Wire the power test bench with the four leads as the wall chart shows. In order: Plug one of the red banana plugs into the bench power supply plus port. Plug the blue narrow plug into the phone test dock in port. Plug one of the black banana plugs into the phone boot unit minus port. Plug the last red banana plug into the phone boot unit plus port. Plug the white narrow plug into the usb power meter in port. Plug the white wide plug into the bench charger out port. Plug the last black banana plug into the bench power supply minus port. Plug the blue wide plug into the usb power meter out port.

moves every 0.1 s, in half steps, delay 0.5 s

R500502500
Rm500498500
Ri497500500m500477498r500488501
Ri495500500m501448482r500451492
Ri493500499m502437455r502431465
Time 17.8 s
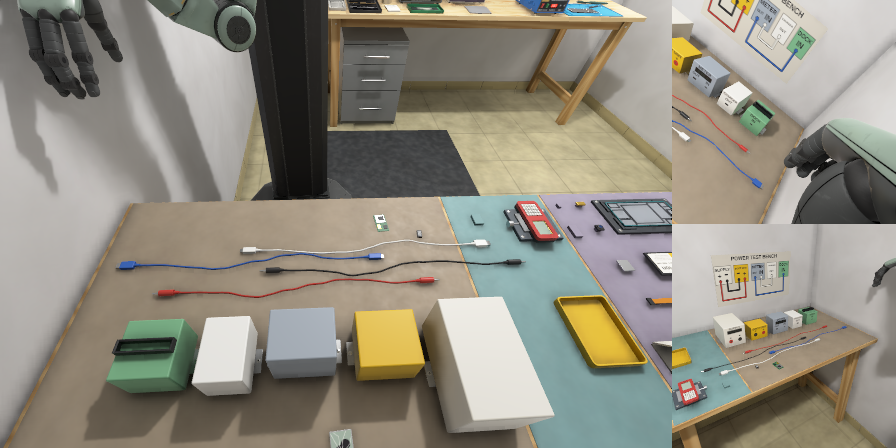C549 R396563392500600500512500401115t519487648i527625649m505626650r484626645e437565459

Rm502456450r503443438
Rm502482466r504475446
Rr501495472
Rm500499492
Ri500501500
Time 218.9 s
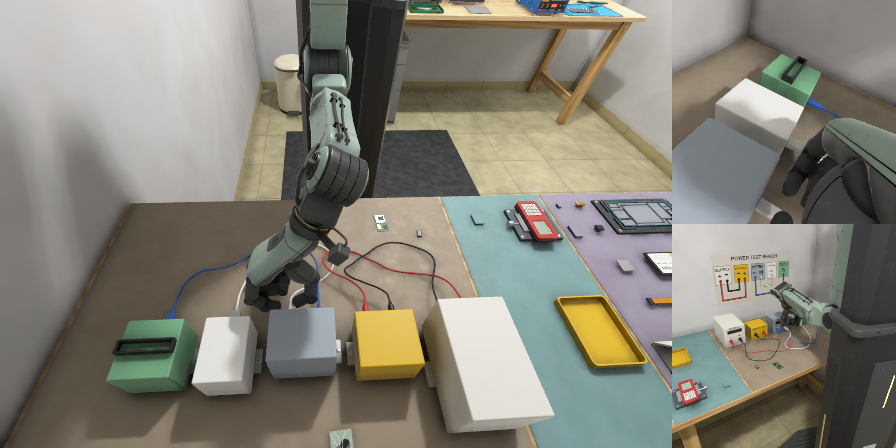C549 R482630311518596477402516491008t522537628i524576630m508552589r487548580e494572419

hold
Rt500501500i500499500
Rt500505500i500496500
hold
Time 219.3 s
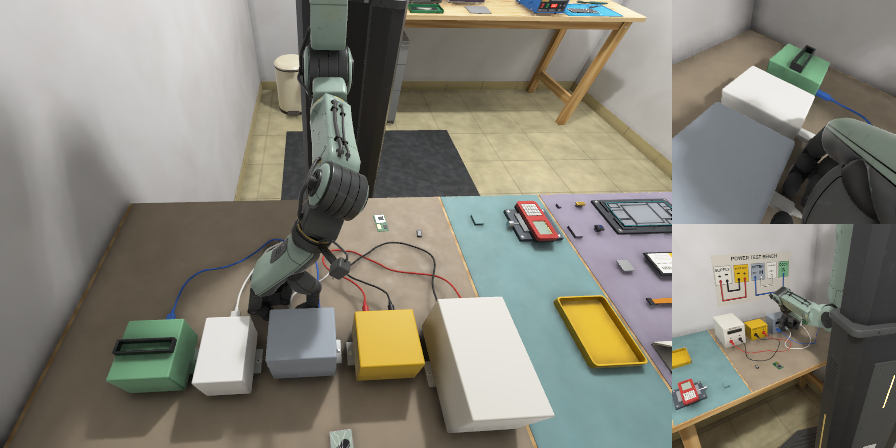C549 R482635310518596477402517491008t522537628i524576630m508552589r487548580e494572418

Rt500503500i500496500
Rt500502500i500496500
Ri501496500
Rt500501499i500497499
Rt501508495i502491495m500500497r500500497
Rt502516491i503485490m500500496r500500496
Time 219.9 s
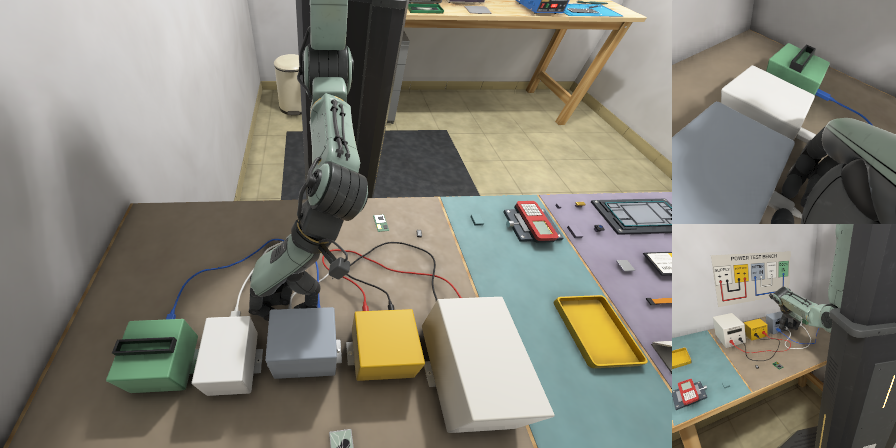C549 R482635310518596477402517491002t522541628i524573630m508552589r487548580e494572419

Rt502517490i504483489m500500496
Rt502518491i504481489m500500496r500500497
Rm500500496r500500497
Rm500500496r500500497
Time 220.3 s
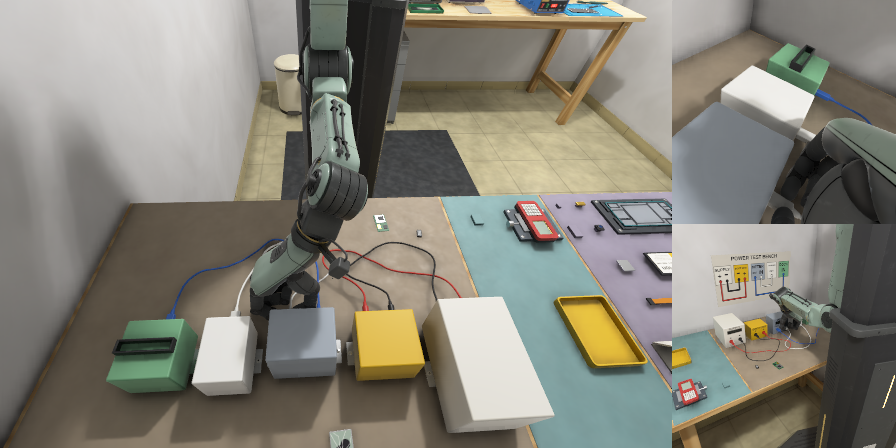C549 R482635310518596477402517491001t523542629i524570631m508552589r487548580e494572419

Ri504481488m500500496r500501497
Rm500500496r500501497
hold
Rm500501498r500501497
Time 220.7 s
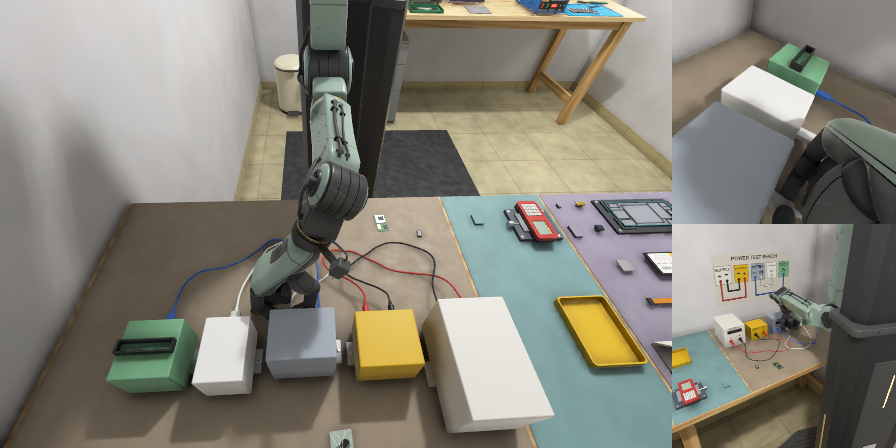C549 R482635310518596477402516491000t523543627i524570631m508552584r487549575e494572419

R498500504
Rm500502498r500501498
R498500504
hold
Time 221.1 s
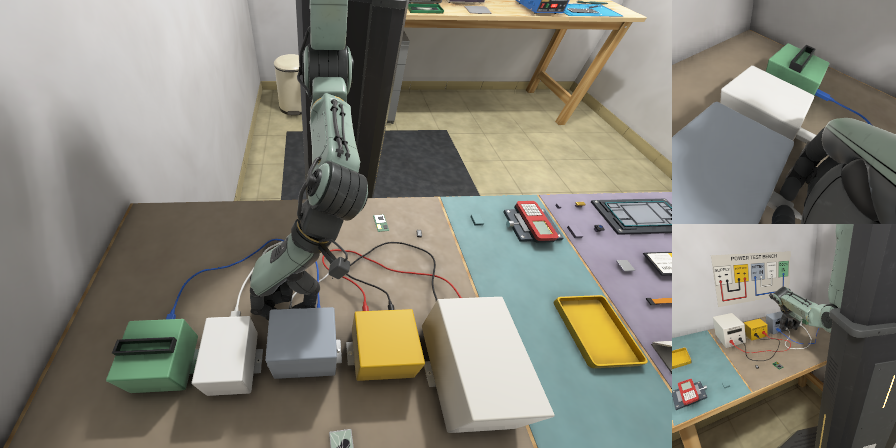C549 R482635310518596477402516491000t523543628i525570631m508552579r487549571e494572419

hold
hold
R499500499
R500500497
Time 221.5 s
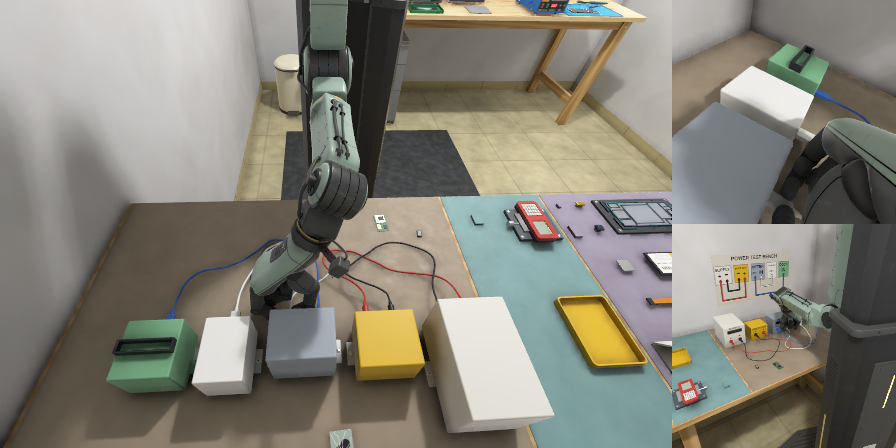C549 R482635310518596477402517491000t523543628i525570631m508554576r487551568e494572419

R499498496
R499498493499500499500
R500498492
R502498490
R500498489
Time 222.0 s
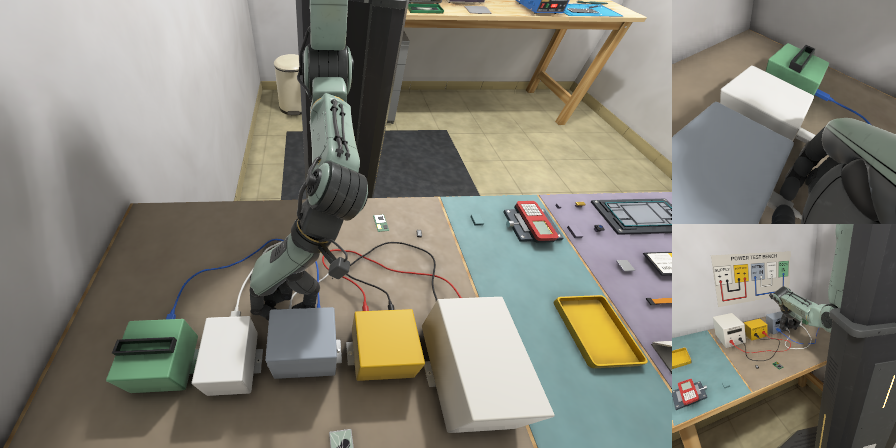C549 R482635310518596477402517491000t523543628i525570631m508554575r487551568e494572418

R502498487
R502498487
hold
Rt505517491i504480487r500501499
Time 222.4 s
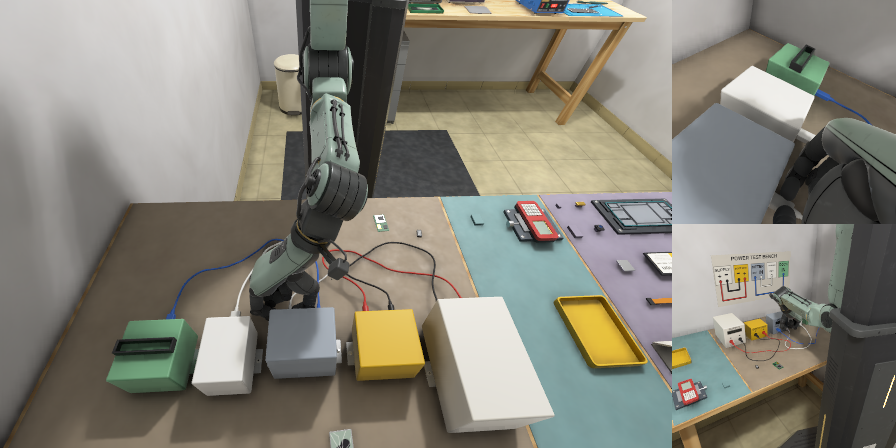C549 R482635310518596477402517492000t522543628i525570631m508554575r487551568e494572418

hold
hold
R502502493
R500502497
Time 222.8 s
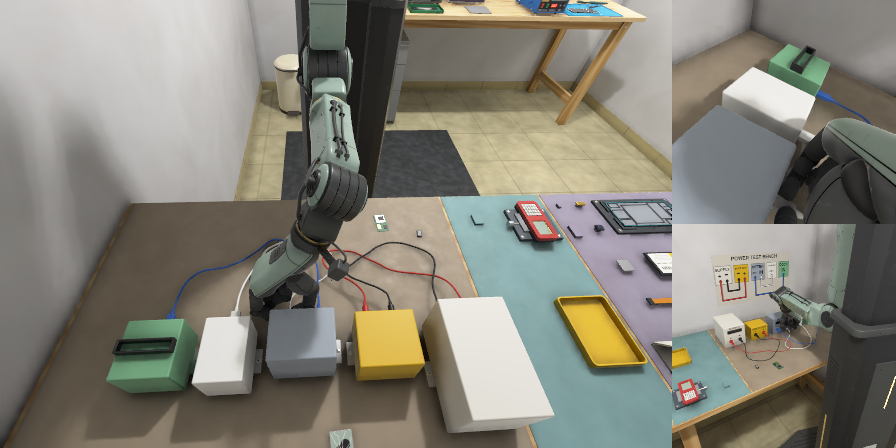C549 R482635309518596477402517492000t520543628i525570631m508554575r487551568e494572417

R499500501
R498502504t504514494i503485491
Rt501505498i501495497
Rt499500500i500501500
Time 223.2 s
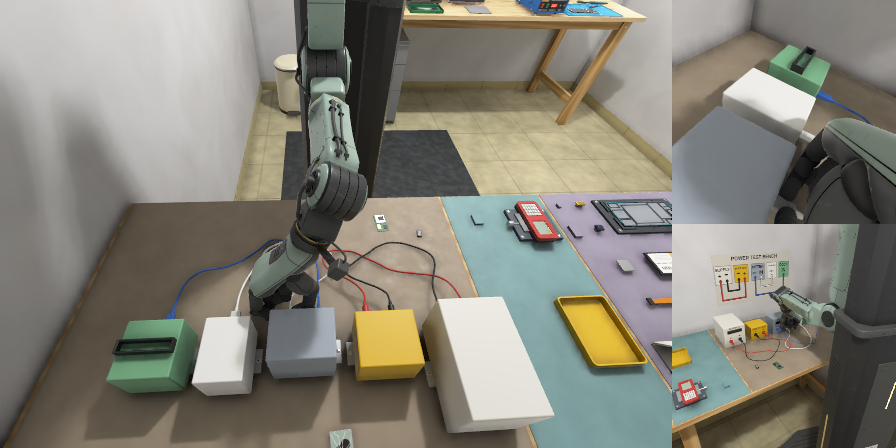C549 R482635309519596477402517492000t520543628i524570631m508554575r487552567e494572416

Rt500499500
Ri500501500
Rt500498500i500501500
Rt500496500i500503500
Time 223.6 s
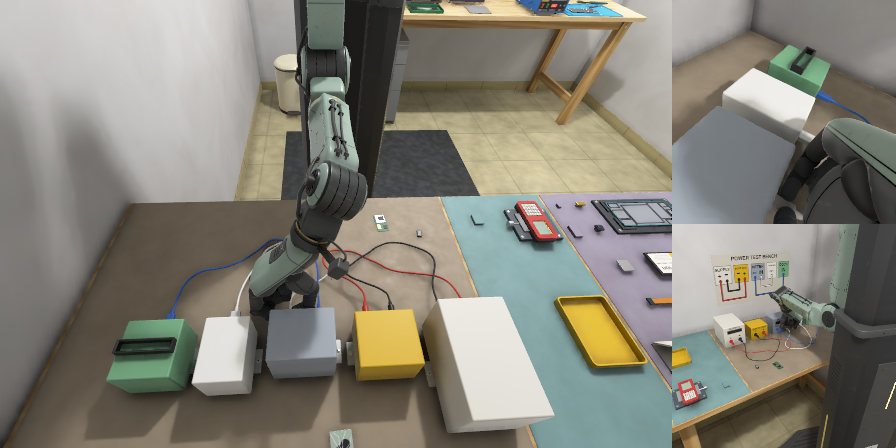C549 R482635309518595477402517491000t521543628i524570631m508554575r487552567e494572416

Rt500494500i499505499m500499504r500499504
Rt501496500m500498508r500497507
R499500501i500502500m500498509r500497509
Rt501500500m500499508r500498507
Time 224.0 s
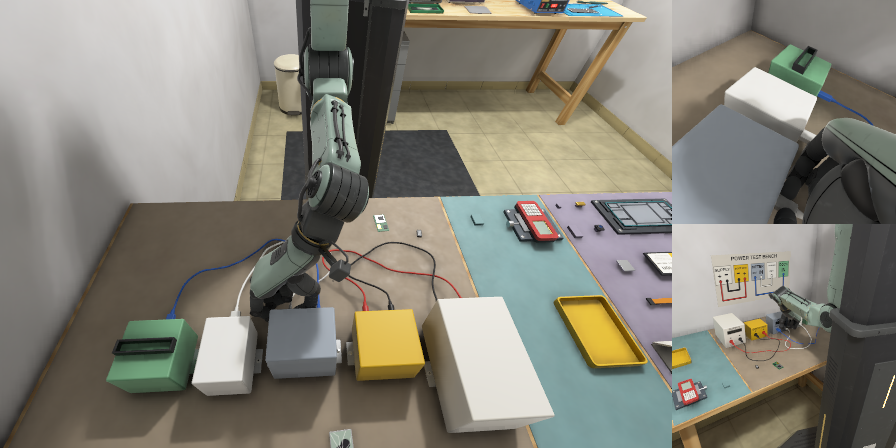C549 R483635309518596477402517491002t520542628i524572631m508554575r487552567e494572418

Ri500499500m499500506r500500505
Rr500500503
Rt501501501
Rr500500501
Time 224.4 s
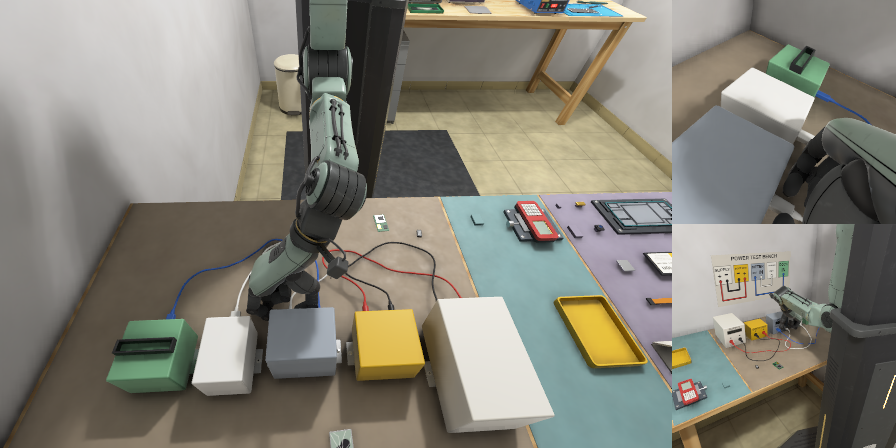C549 R482635310519595477402517491009t521536628i523576630m508553581r487549572e494572418

Rm500500501
R500494503
R498484504
R497468508
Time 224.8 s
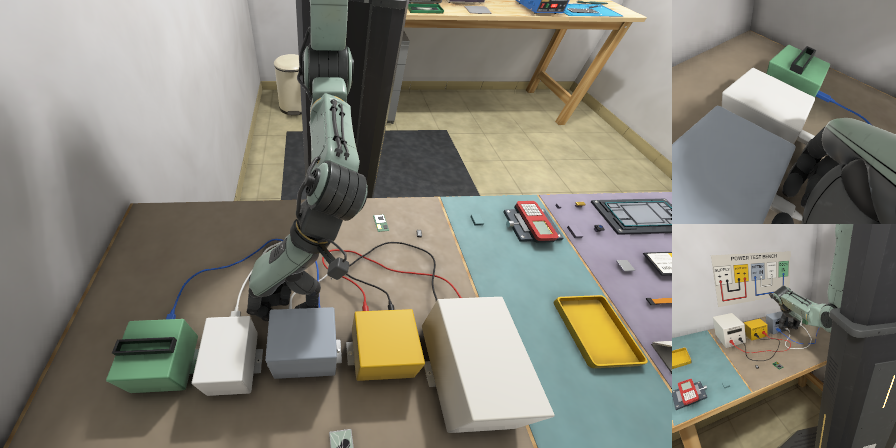C549 R482635310519595477402517491008t521536628i524576631m508552589r487548579e494572418

R494456514
R479446522500502500500
R462444532500502503500t500497500i500502500
R445452540501504504500t500494500i499505500
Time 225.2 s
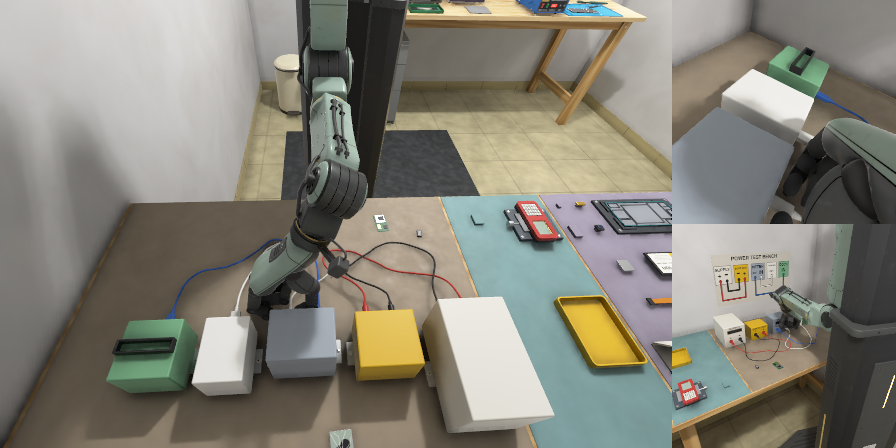C549 R482633310519595477402517491007t522537629i523576631m508552589r487548579e494572418

R433464545501508507500t500491501i499508500
R429474547501508507500
R429480547501508507500t500497500
R433484543500508508500
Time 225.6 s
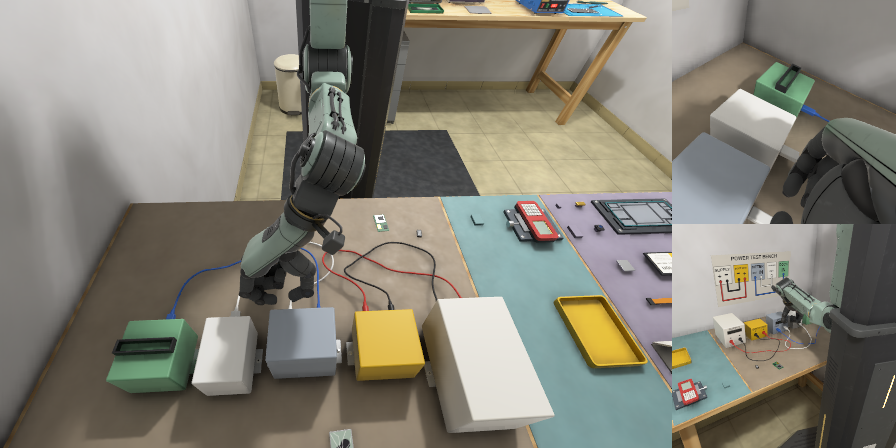C549 R479623313518595476402517492008t522537629i523576631m508552589r487548580e494572421

R443486536500508508500t500500499
R459490527501506507500
R474494516501504504500
R486500508
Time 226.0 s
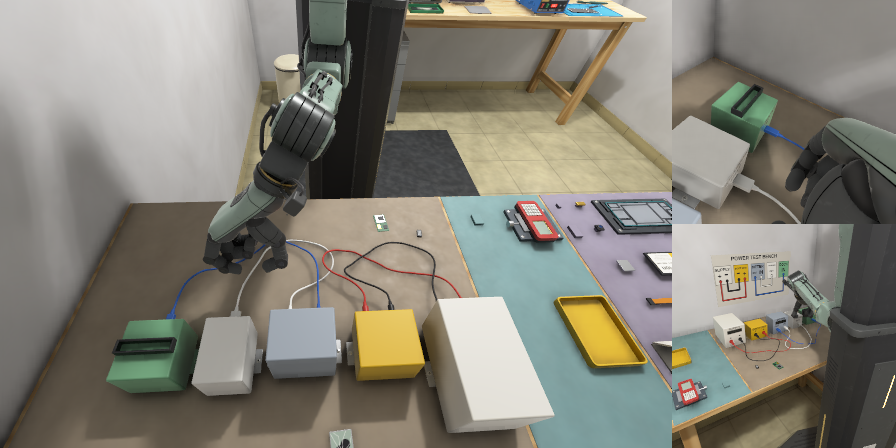C549 R465615322513596476401512497020t522529630i523584631m508552590r487548580e494572427

hold
hold
hold
hold
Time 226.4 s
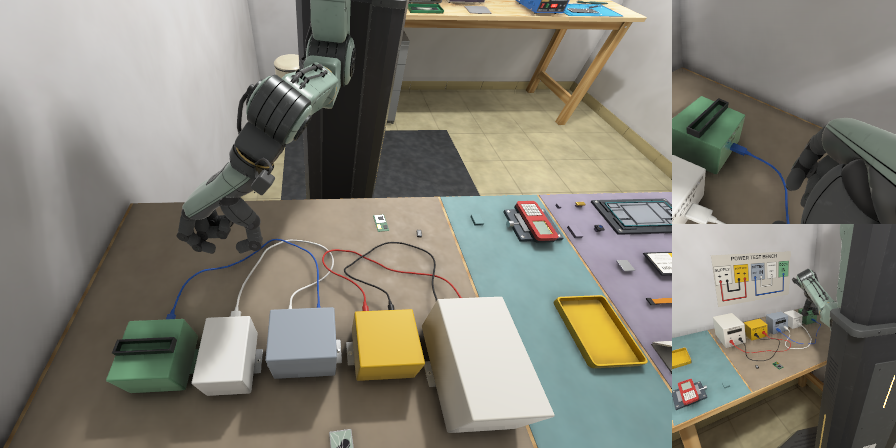C549 R454612329507597476400508502020t522529629i522584631m508552590r487548580e495571432

hold
hold
hold
hold
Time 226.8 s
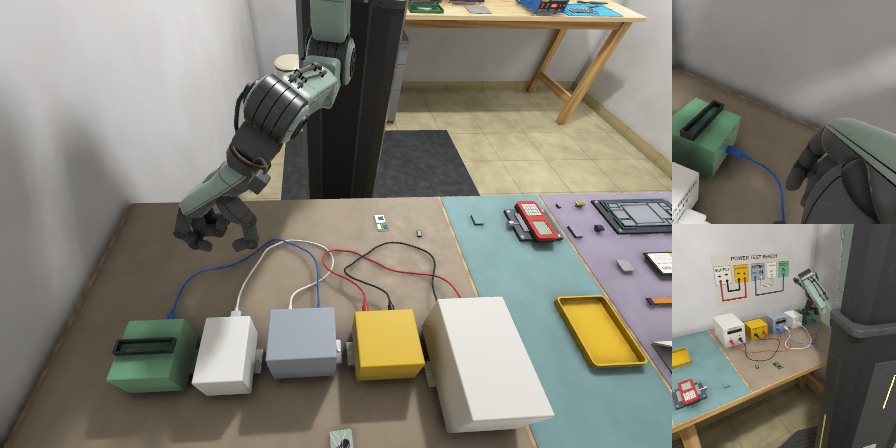C549 R453612329506597476400507502020t522529629i522584631m508552590r487548580e495571432

hold
hold
hold
hold
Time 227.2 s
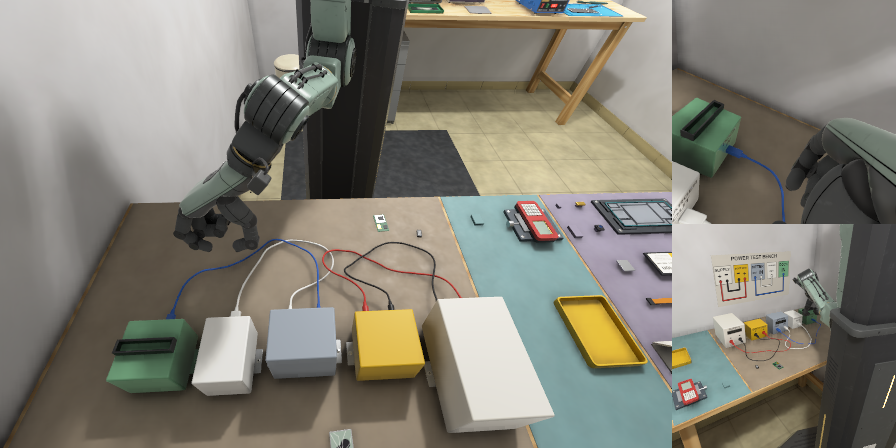C549 R453612329506597476400507502020t522529629i522584631m508552590r487548580e495571432

hold
hold
hold
hold
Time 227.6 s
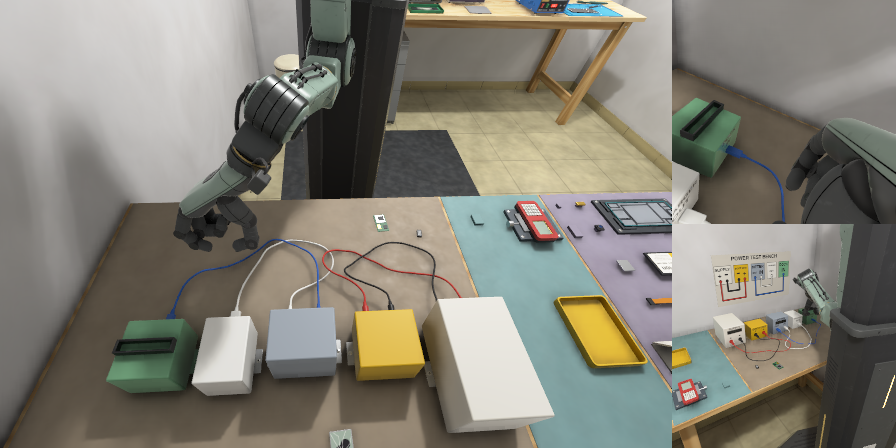C549 R453612329506597476400507502020t522529629i522584631m508552590r487548580e495571432

done
